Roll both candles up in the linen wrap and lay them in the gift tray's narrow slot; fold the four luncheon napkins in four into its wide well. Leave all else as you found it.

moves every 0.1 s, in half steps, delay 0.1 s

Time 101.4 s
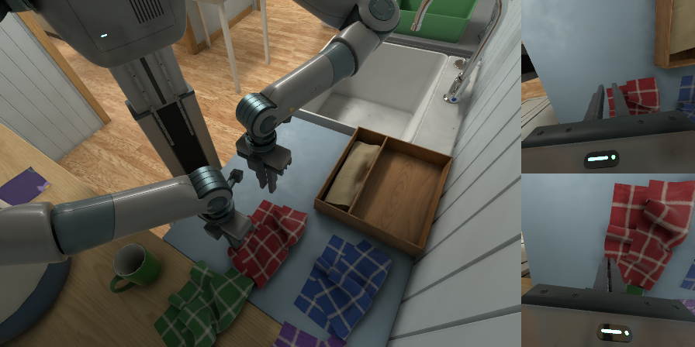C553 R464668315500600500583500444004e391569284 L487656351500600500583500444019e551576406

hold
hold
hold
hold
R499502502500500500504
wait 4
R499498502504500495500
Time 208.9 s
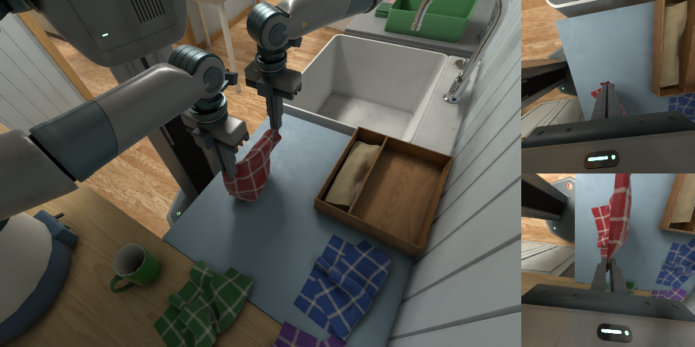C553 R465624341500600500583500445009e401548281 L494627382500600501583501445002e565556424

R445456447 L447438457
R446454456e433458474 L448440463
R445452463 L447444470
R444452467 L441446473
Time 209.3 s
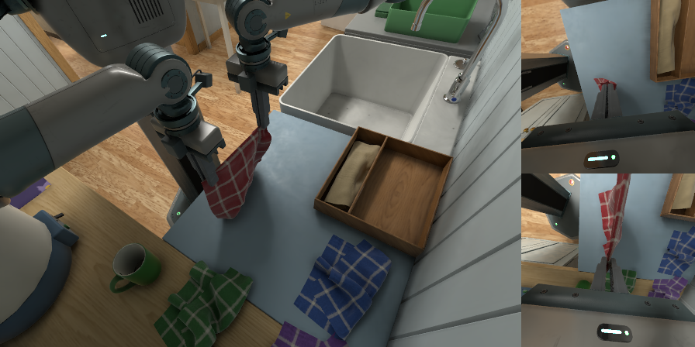C553 R456617332501600501583500445009e389541277 L486617374500600501583500445002e561552409

R440452472 L436448476
R442454476 L435452481
R456466486 L452466488
L474482496
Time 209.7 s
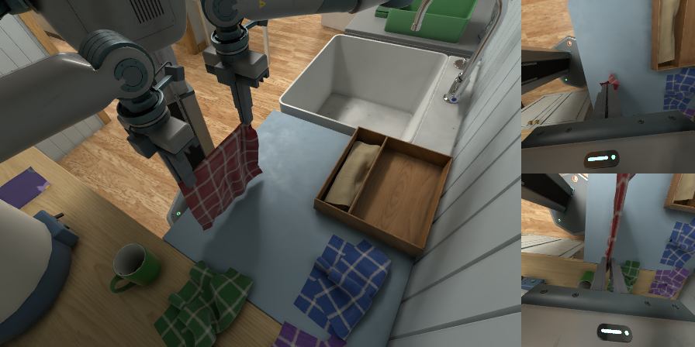C553 R446609327501600500583500445009e379536274 L476609370500600501583500445002e555548394

hold
hold
hold
hold
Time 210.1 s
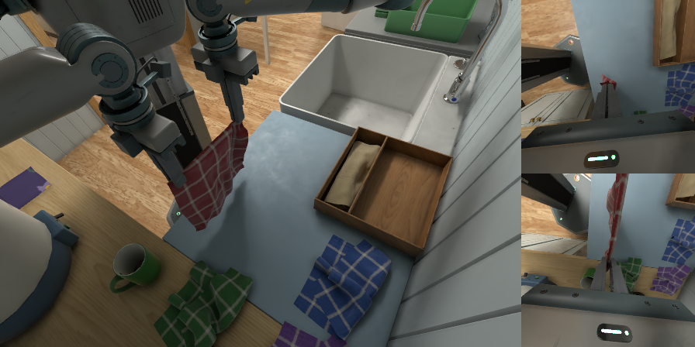C553 R445607326500600500583500445009e378536274 L474607370500600501583500445002e554548393

L499498502498500499500
hold
hold
hold
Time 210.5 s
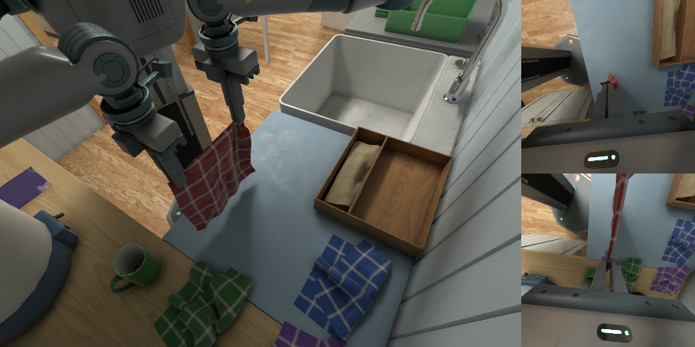C553 R445607326500600500583500445009e378536274 L474607370500600500583500445002e554547393

hold
hold
hold
hold
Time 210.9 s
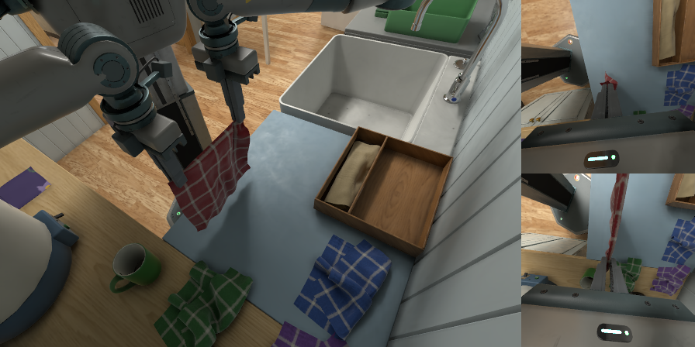C553 R445607326500600500583500445009e378536274 L474607370500600500583500445002e554547393

L497498503
hold
hold
hold
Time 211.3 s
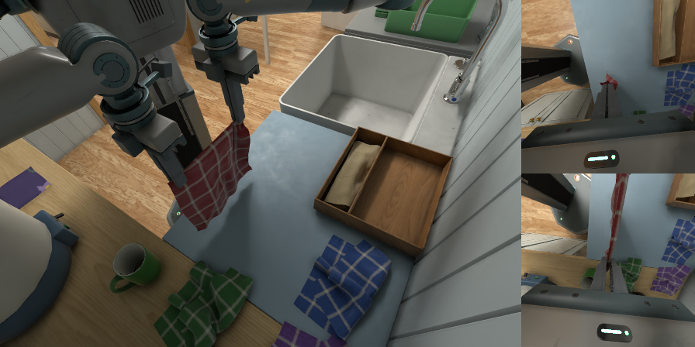C553 R445607326500600500583500445009e378536274 L474607370500600500583500445002e554547393

hold
hold
hold
hold
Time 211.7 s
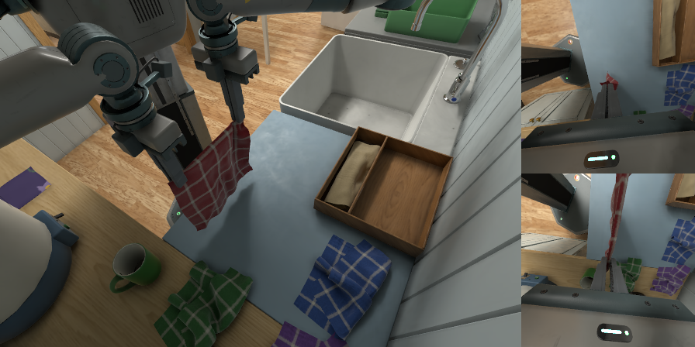C553 R445607326500600500583500445009e378536274 L474607370500600500583500445002e554547393

hold
hold
hold
hold
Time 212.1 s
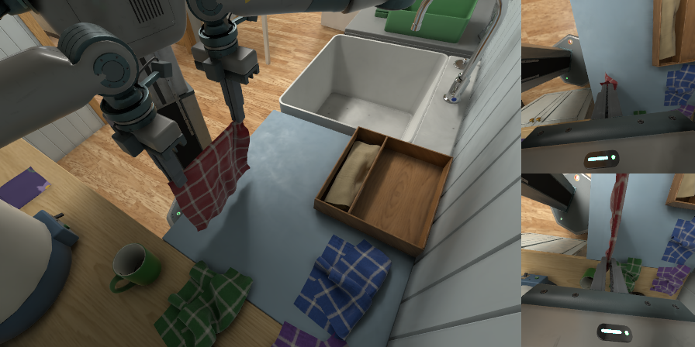C553 R445607326500600500583500445009e378536274 L474607370500600500583500445002e554547393

hold
hold
hold
R499500502 L499500502
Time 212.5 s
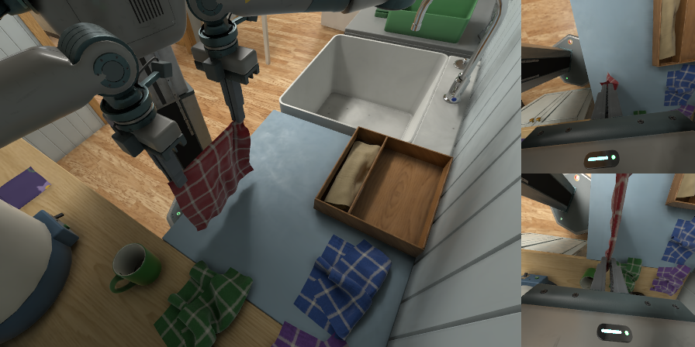C553 R445607326500600500583500445009e378536274 L474607370500600500583500445002e554547393

R505510497 L506510500
R512522492 L512522495
R523526486 L525526487
R534524479 L535524480
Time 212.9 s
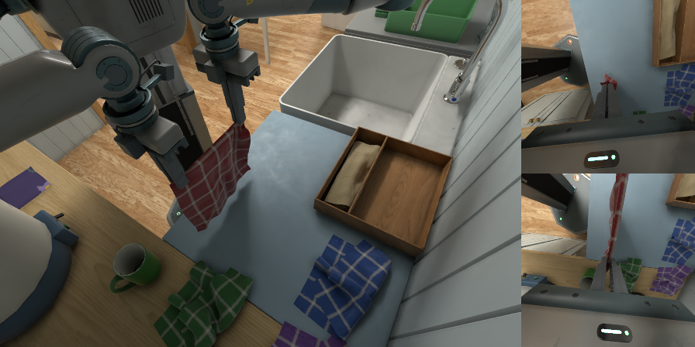C553 R446610325500600501583500445009e379538274 L475610369500600500583500445002e555549395

R545518473 L545518473
R552514468 L550516469
R553512466 L553514466
R551514465 L553516466
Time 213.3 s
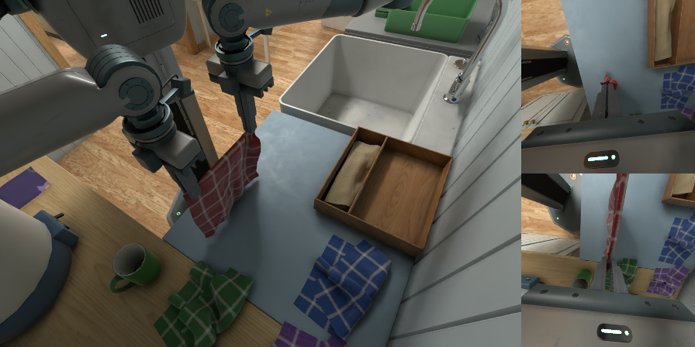C553 R454613320500600501583501445009e383539275 L483613364500600501583500445002e559550402

R546520468 L547520470
R540524471 L541524474
R534530476 L535528478
R531532479e519514506 L533532481
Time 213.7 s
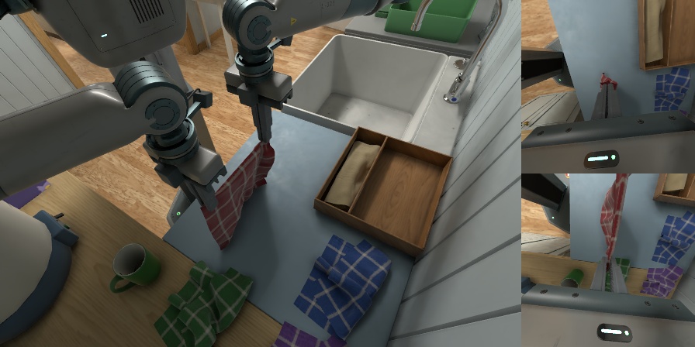C553 R462617315500600501583501445009e387542276 L491617359500600500583500445002e561551407

R528534482 L528532482
R527532484 L524532484
R523532486 L523530486
R519528487 L520528489e502506510
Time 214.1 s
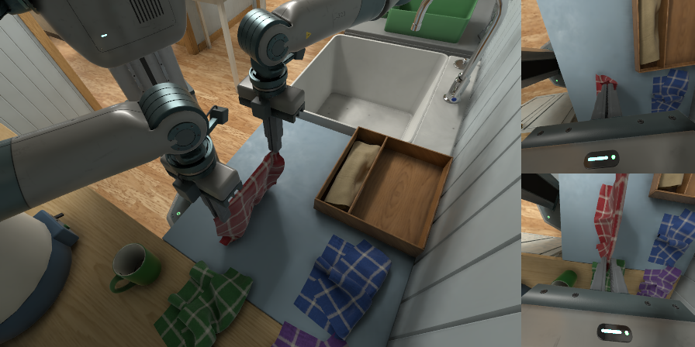C553 R467623312500600501583501445009e390544277 L496623356500600500583500445002e561553409

R512518492 L512520492
R504508495 L505510497
hold
hold
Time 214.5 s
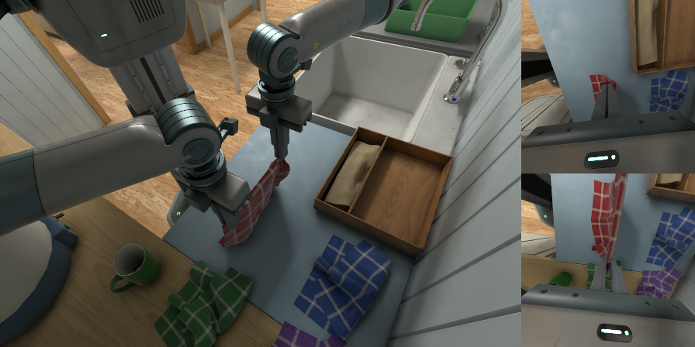C553 R469626310500600500583500445009e391546278 L498626354500600500583500445002e561553410

hold
hold
hold
hold
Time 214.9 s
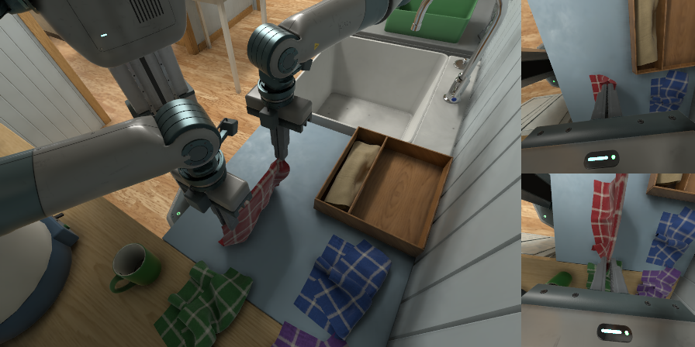C553 R469626310500600500583500445009e391546278 L498626354500600500583500445002e561553410

L500498503
hold
hold
hold
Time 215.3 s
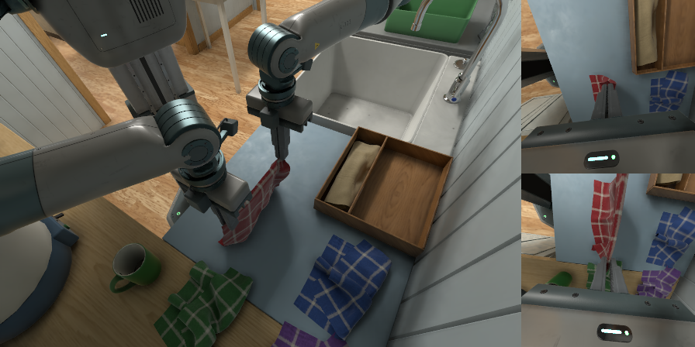C553 R469626310500600500583500445009e391546278 L499626354500600500583500445002e561553410

R513518500 L513514500
R530536499 L530530499
R541550498 L543542500
R546550495 L547544498
R545548494 L545542497
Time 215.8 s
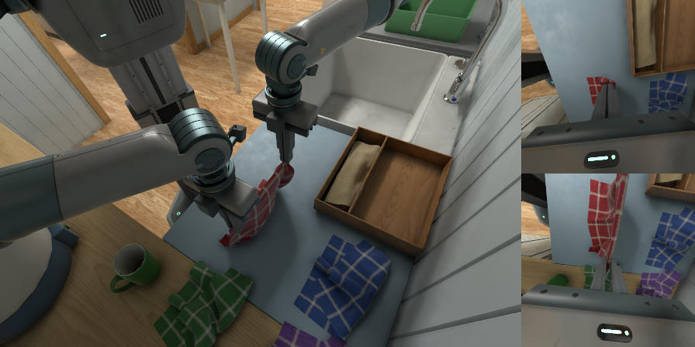C553 R473631310500600501583501445009e395549279 L502630354500600500583500445002e562555413

R542544494 L542542494
R541542493 L541538493
R542540491 L542538491
R542536488 L543536490
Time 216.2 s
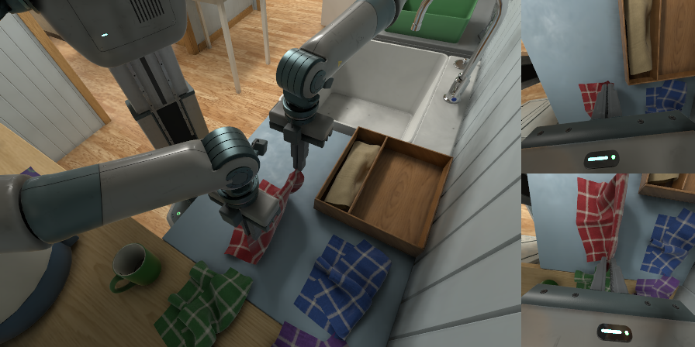C553 R482640309500600501583501445009e403555284 L511638352500600500583500445002e563558418

R539530489 L539534489
R526520491 L526522491
hold
hold
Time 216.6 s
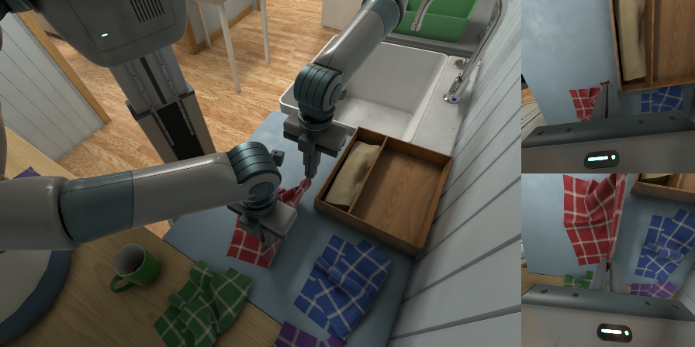C553 R488645307500600501583500445009e408557286 L517644351500600500583500445002e563559420

hold
R496498502
L499498502
hold
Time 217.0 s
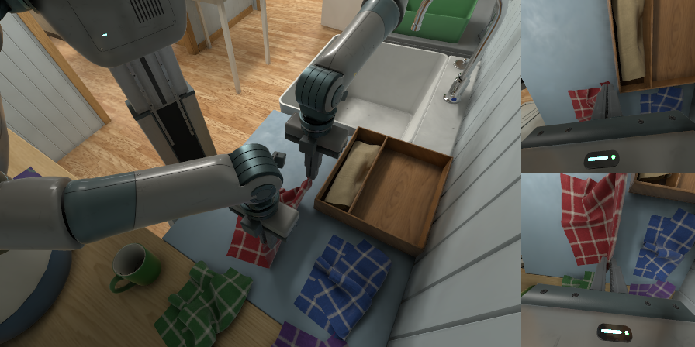C553 R488645307500600500583500445009e408557286 L518644351500600500583500445002e563559420

R482488503 L483484504
R454470508 L454458510
R426452513 L429436515
R412444516 L414424521e496476462
R409442519 L412424522
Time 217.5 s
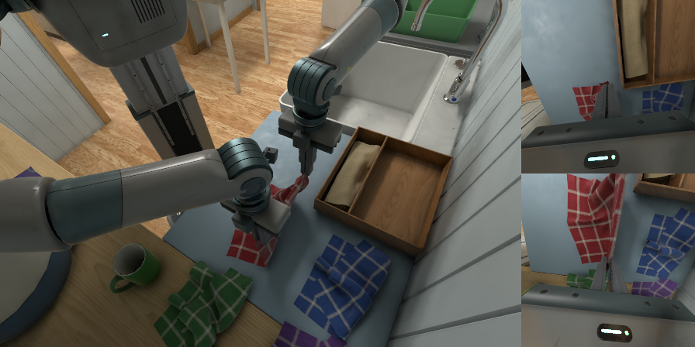C553 R481641308501600500583499445009e399554282 L510637352500600500583500445002e563557417

R412442522 L417430526
R416444528 L419434530
R414442532 L419436536
R413440536 L415434537
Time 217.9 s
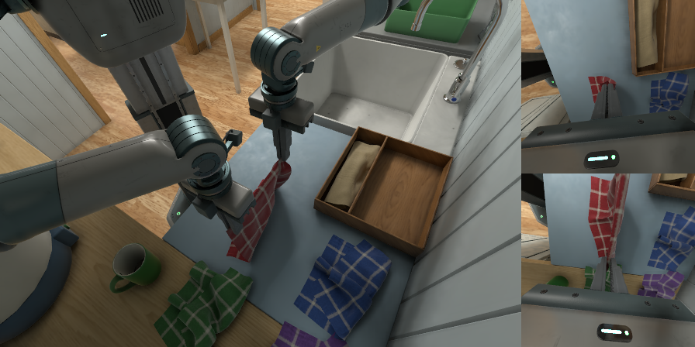C553 R467631312501600500583499445009e388549277 L496626356501600500583499445002e561554409

R411438539 L412434541
R411438539e445464484 L414438542
R415442537e451460487 L421444540
R426450534e457468489 L429454536
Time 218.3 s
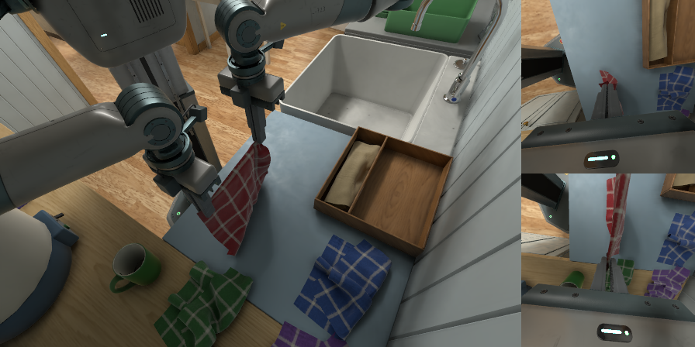C553 R453621318501600500583499445009e379543275 L482615363501600499583499445002e557551398

R440462530 L443464533
R455478525 L458478524
R469492518 L472494518
R489504506 L489506509
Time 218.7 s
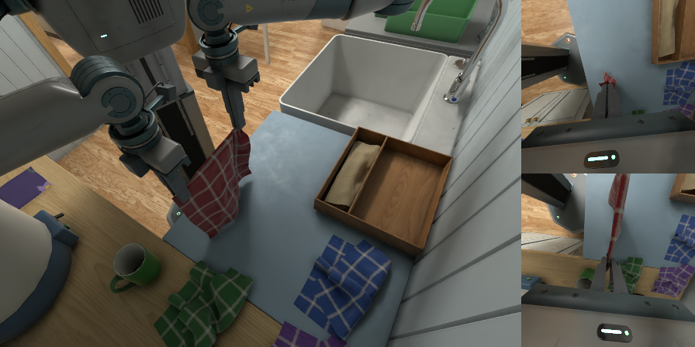C553 R443615323501600500583499445009e374540274 L473609367501600500583499445002e552550390

R508514494 L510514498
R530520481 L530520484
R546522471 L548524472
R554524465 L557526467
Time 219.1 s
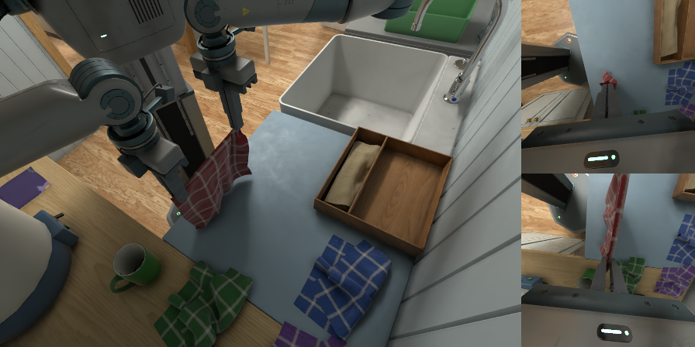C553 R445617322500600501583500445009e376542274 L474612366500600500583500445002e554551394

R554524465 L558524466
R553524466 L556524466
R550524467 L552524468
R547522467 L550524469
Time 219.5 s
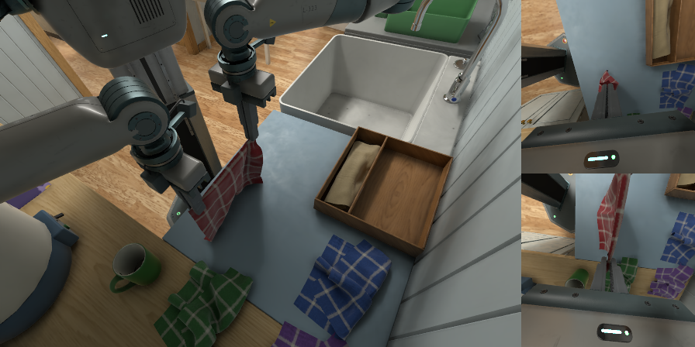C553 R454622316500600501583501445009e381544275 L483616360500600500583500445002e558552401

R547522467 L550524469e517498533
R549522468 L550522469
R547520470 L550520469
R547518470 L549518471
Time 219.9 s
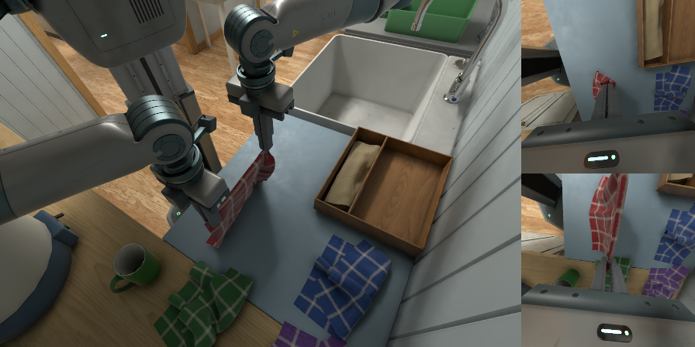C553 R462625310500600501583501445009e386546276 L492620355500600500583500445002e560551405

R545516470 L549518471
R545516470 L548516472
R542514470 L548516472
R534510476 L538512477
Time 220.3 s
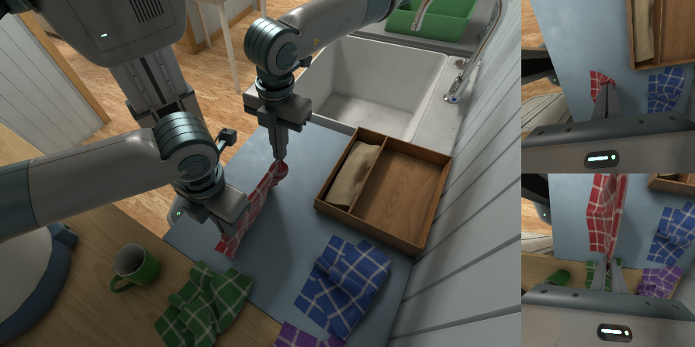C553 R470629305500600501583501445009e391548278 L499623349500600500583500445002e561552408

R520506486 L526506485
hold
hold
hold
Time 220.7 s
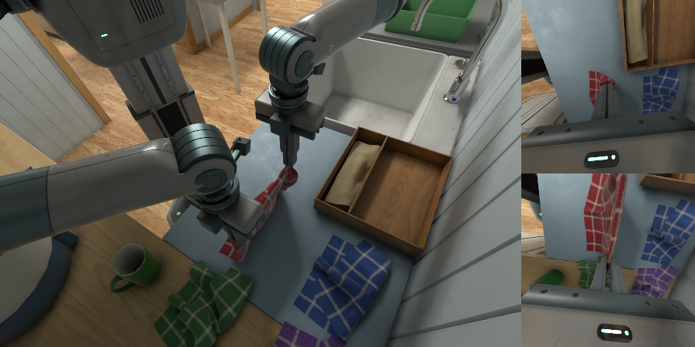C553 R474630302500600501583500445009e393548279 L503624347500600500583500445002e561552408

hold
R500500500 L504502501
R508508491 L514510496
R518518482 L525518490
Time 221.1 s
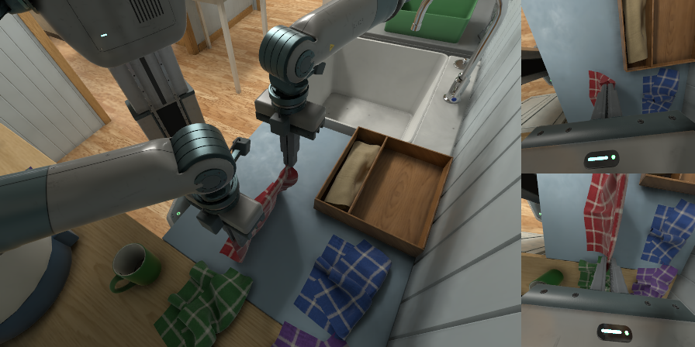C553 R474630302500600500583500445009e393548279 L504624347500600500583500445002e561552409

R524528476 L534528485
R528534474 L538536483
R527542475 L537544484
R528550477 L534552485
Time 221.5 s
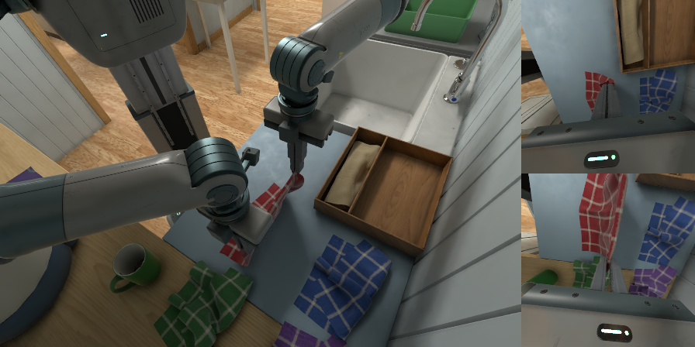C553 R479635299500600501583501445009e397551281 L509629344500600500583500445002e561554410

R527558478 L533560483
R524562478 L532564485
R518560482 L526562488
R512552486 L518554494e493522499
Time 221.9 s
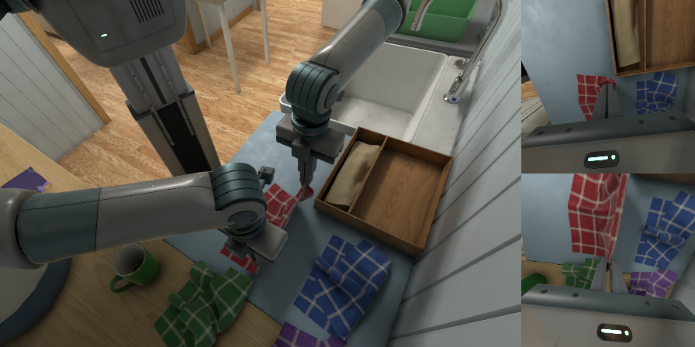C553 R484644295500600501583501445009e402557284 L514639341500600500583500445002e560559410

R496538499 L499542507e494520500
R478524510e493510499 L479530519e494516500
R460518521 L460520531e494518500
R454514526 L450516536e494518500
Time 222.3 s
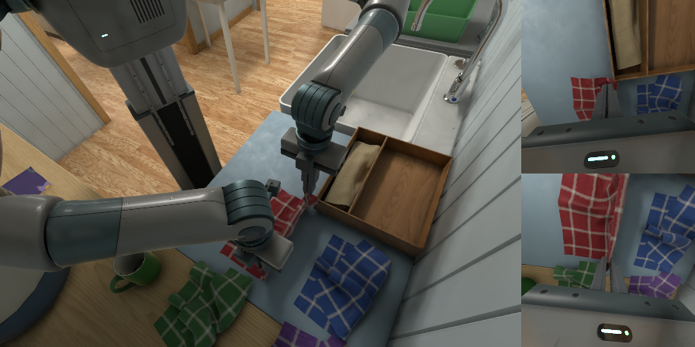C553 R484651296500600501583500445009e401559284 L513646341500600500583500445002e559562411

R454514526 L449518538
R459516523 L456522533
R466518518 L462526528
R472520518 L468528525
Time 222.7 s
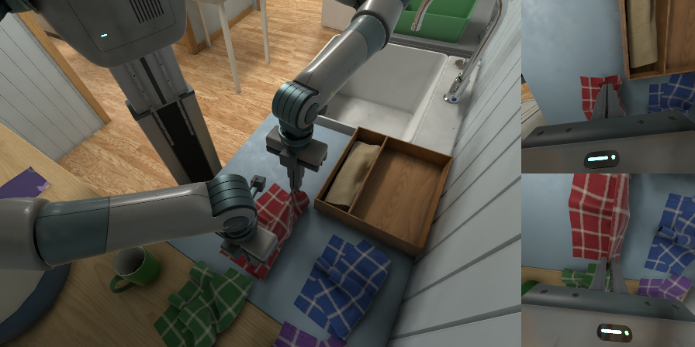C553 R477654300501600501583500445009e396561283 L505649346500600500583500445002e558565411

R474522515 L471532525
R475526513 L473534522
R477528512 L477536520
R481528510 L480538517
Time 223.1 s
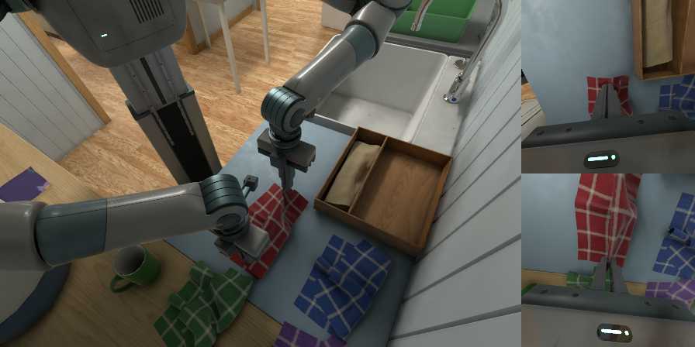C553 R473658303500600501583500445009e394564283 L500654350500600500583500445002e556570411

R486528507 L485538514
R488528505 L487540512
R490526505 L491536511
R490522505 L492530509
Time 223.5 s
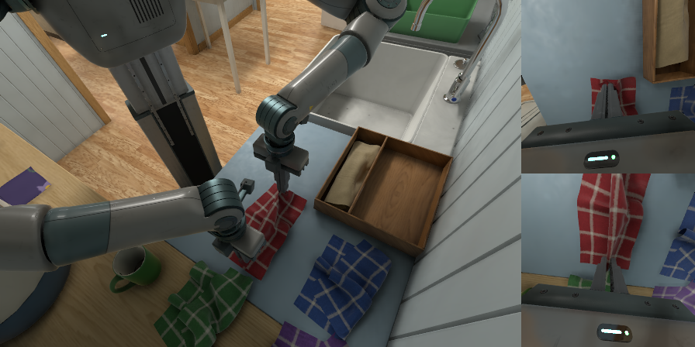C553 R471663304500600501583500445009e393567284 L497661351500600500583500445002e554574411

L495522509
R492506501 L495514509
R492500501 L496508507
R490500502 L496506507
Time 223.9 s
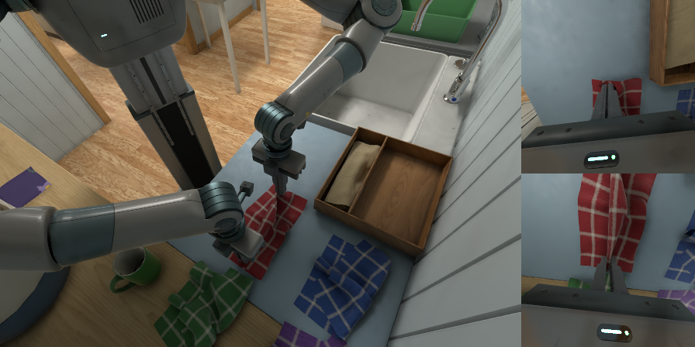C553 R471665305500600501583500445009e393568284 L496664352500600500583500445002e553576411

hold
hold
hold
R497488500 L499488507
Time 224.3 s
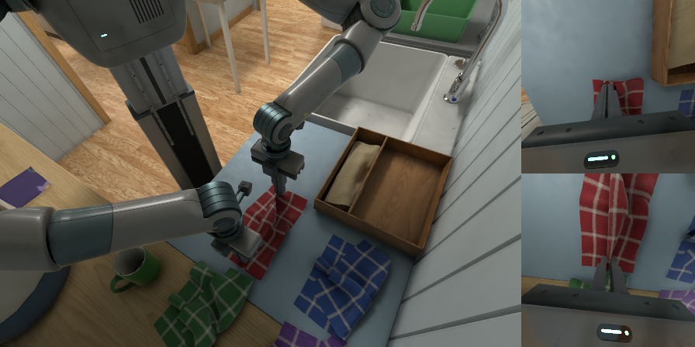C553 R470665305500600501583500445009e392568284 L495665353500600500583500445002e553576411

R494480500 L496476507
R493478502 L494472510
R489482504 L488478514
R481490510 L479488521
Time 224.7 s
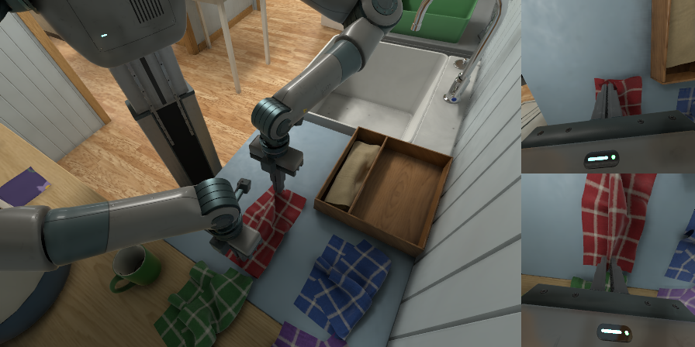C553 R469663306500600501583500445009e392566283 L494661354500600500583500445002e554575411

R473498516 L472496526
R475506513 L479506521e497506497
R486510507 L491514513
R497514497 L503520505
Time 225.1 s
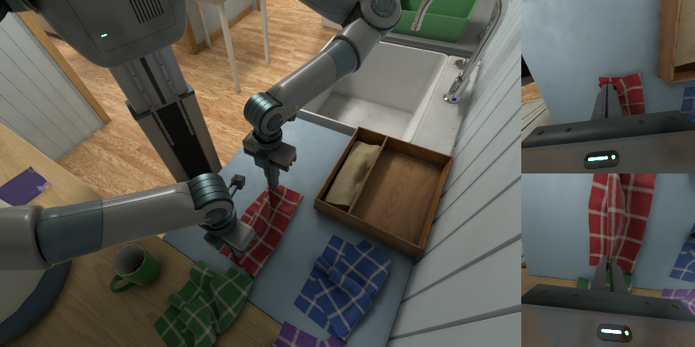C553 R466663308501600501583500445009e390567283 L491661356500600500583500445002e553576411

R502516494 L510522501
R507516492 L514522496
R507512492 L515520495
R509510489 L515516495
